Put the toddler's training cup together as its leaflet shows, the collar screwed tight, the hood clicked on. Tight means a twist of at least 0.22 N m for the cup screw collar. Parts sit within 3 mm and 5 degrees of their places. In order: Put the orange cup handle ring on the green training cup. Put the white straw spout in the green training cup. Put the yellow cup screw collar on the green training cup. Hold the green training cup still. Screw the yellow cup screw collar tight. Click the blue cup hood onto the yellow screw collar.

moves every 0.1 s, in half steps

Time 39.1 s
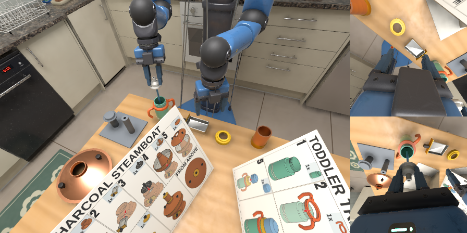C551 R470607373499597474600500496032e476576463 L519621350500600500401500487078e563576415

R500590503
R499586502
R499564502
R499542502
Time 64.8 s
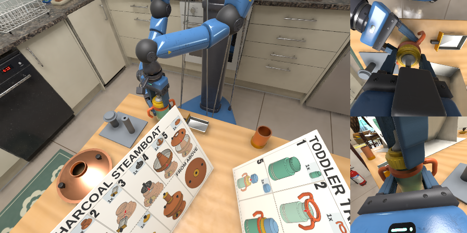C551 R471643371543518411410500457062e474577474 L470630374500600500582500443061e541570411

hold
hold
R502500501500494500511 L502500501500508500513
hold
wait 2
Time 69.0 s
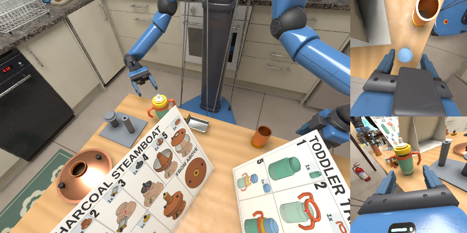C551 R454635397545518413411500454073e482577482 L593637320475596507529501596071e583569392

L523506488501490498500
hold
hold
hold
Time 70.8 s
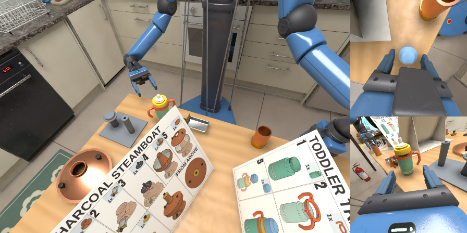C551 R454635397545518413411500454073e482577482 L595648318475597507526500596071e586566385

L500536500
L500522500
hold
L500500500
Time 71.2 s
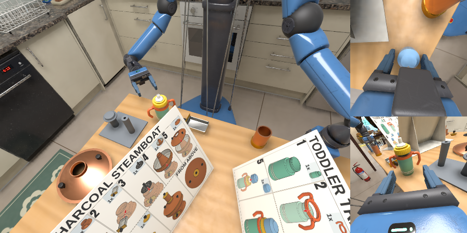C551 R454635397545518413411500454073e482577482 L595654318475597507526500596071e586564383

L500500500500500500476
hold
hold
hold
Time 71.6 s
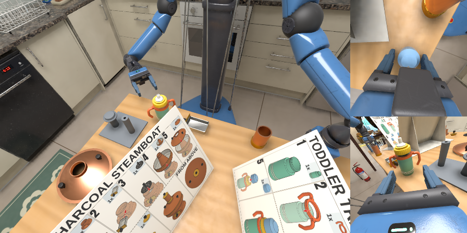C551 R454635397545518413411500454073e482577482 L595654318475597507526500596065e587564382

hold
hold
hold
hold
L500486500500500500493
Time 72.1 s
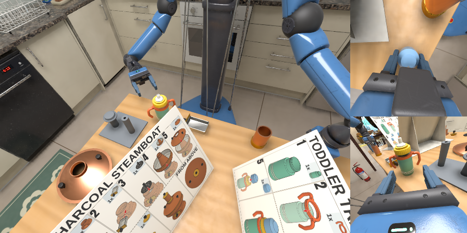C551 R454635397545518413411500454073e482577482 L595654318475597507526500596053e587564382

L499470502500500500504
L494446508
L483426517
L465418528
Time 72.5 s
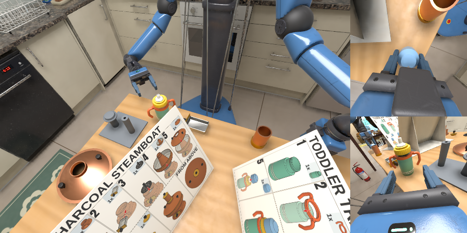C551 R454635397545518413411500454073e482577482 L593643319476597507526500596052e584568390

L449422538
L435432542502502501500
L424442543
L414456545
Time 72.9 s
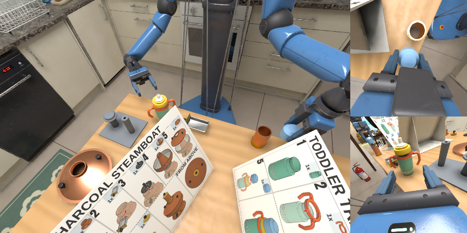C551 R454635397545518413411500454073e482577482 L580627328476597507527500596052e577573402

L407468544500502503500
L404478542
L401484542502502501500
L401486542
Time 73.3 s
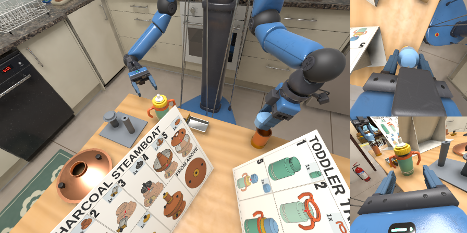C551 R454635397545518413411500454073e482577482 L559622337476597507528500596052e572576412

L401486542502502501500
L401486542
L403486541500502503500
L401486542
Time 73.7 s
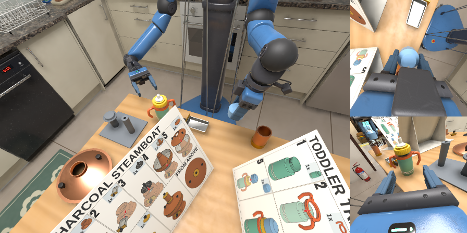C551 R454635397545518413411500454073e482577482 L538619346476597507529500596052e570576419

L401484542
L400484541502502501500
L400486541
L400486541
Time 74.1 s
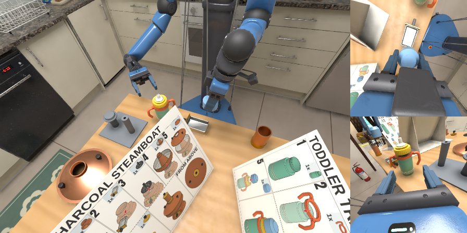C551 R454635397545518413411500454073e482577482 L516615355476597508530500595052e567576419

L400484541500502503500
L403484541
L401484542
L401486542500502500500
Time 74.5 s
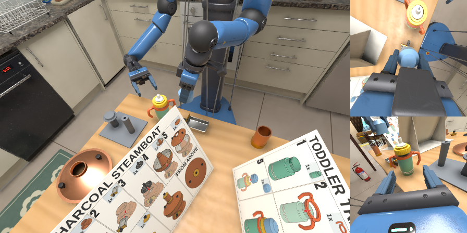C551 R454635397545518413411500454073e482577482 L495612365476597508531500595052e562576416

L401486539
L405486538502502501500
L415486535
L438490526
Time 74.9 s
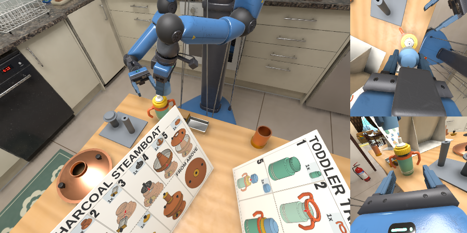C551 R454635397545518413411500454073e482577482 L475609373476597508533500595052e551573412

L463494516
L484496507
L496498502
hold
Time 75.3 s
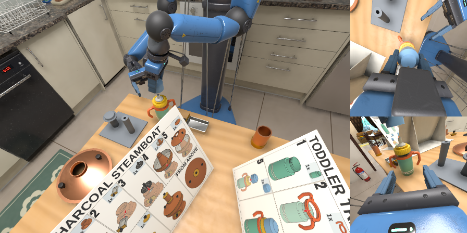C551 R454635397545518413411500454073e482577482 L470608375476597509533500595052e549573412

hold
hold
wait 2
L499500502
hold
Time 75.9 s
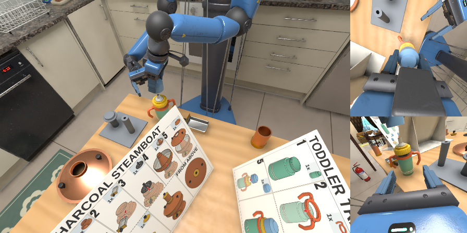C551 R454635397545518413411500454073e482577482 L469608375476597509533500595052e548573412

hold
hold
L498510499
L498526499
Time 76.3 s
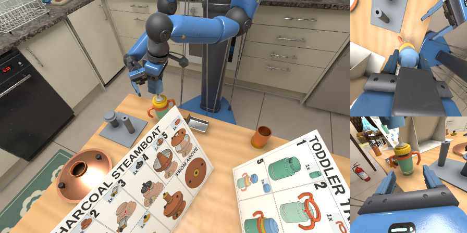C551 R454635397545518413411500454073e482577482 L469610375476597509533500594052e548573412

L500544500
L500556500
L500548500
L501534498
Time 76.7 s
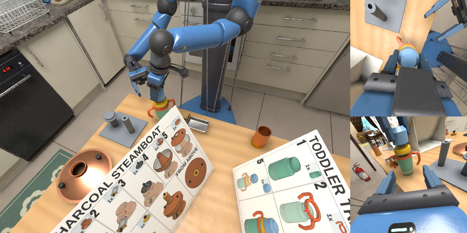C551 R454635397545518413411500454073e482577482 L469621375476597509533500594053e550573413

L501526498
L500522500
L500516500
L502518501
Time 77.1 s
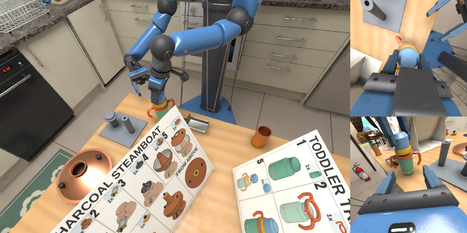C551 R454635397545518413411500454073e482577481 L469624375475597509533500594054e550573413

L500518500
L500516500501500498490
L500508500
L502500501
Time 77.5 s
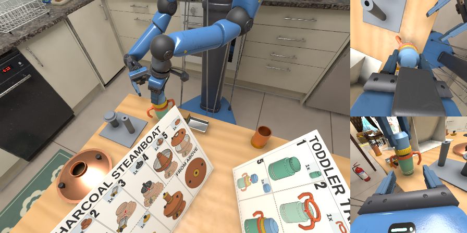C551 R454635397545518413411500454073e482577481 L469624374475597509533500594054e550573413

L502496501
L502492501
L500490500
hold
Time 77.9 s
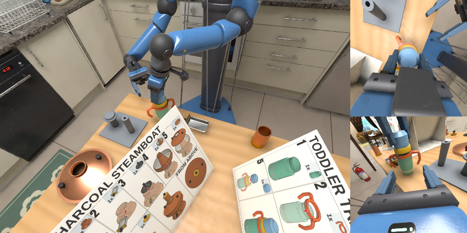C551 R454635397545518413411500454073e482577482 L469623374476597509533499594054e550573413

hold
hold
hold
L502504501
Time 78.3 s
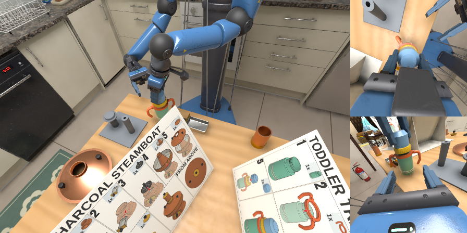C551 R454635397545518413411500454073e482577482 L469623374476597509533499594054e550573412

L502508501
hold
L500500500499500502516
hold
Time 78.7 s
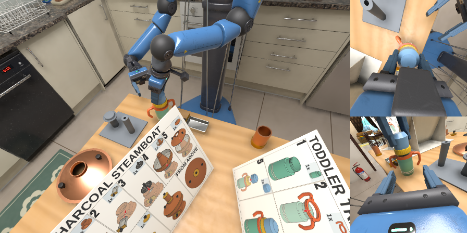C551 R454635397545518413411500454073e482577482 L469624375475597509533500594054e550573413

L500500500500500500500
hold
L500498500
L500488500
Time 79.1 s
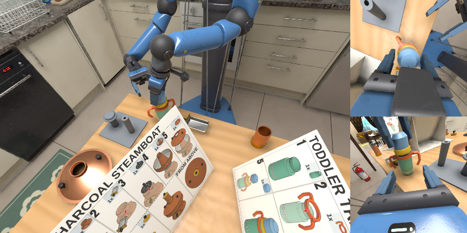C551 R454635397545518413411500454073e482577482 L469623375476597509533500594070e550573413

L500476500
L500458500
L501442498499500502500
L506434492495500506500
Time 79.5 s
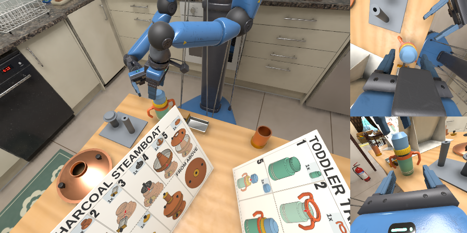C551 R454635397545518413411500454073e482577482 L469613374474596508533501595070e550573412

L512434486492500512500
L516434482490500518500
L518438479488500521500
L516454485491500516500
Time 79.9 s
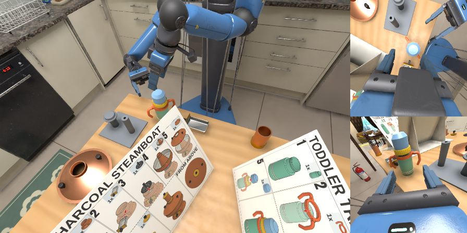C551 R454635397545518413411500454073e482577482 L473599370462592500532513594070e554574414

L509472489495500509500
L504488495497500503500
L501496498499500502500
hold
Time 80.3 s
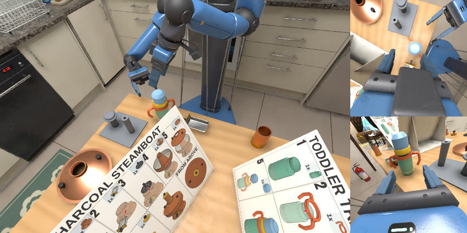C551 R454635397545518413411500454073e482577482 L474596369459591498531516594070e556575415

L500500500
hold
hold
hold
hold
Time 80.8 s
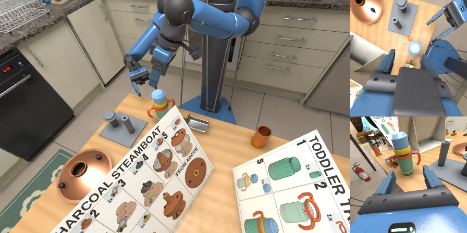C551 R454635397545518413411500454073e482577482 L474596369459591498531516594070e556575415

hold
hold
hold
hold
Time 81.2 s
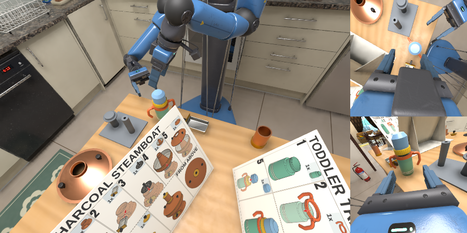C551 R454635397545518413411500454073e482577482 L474596369459591498531516594070e556575415

hold
hold
hold
hold
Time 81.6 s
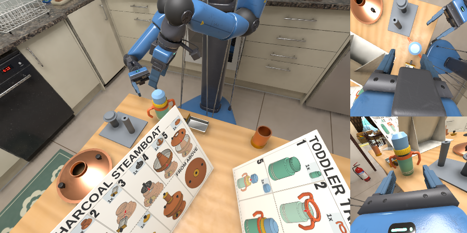C551 R454635397545518413411500454073e482577482 L474596369459591498531516594070e556575415

done
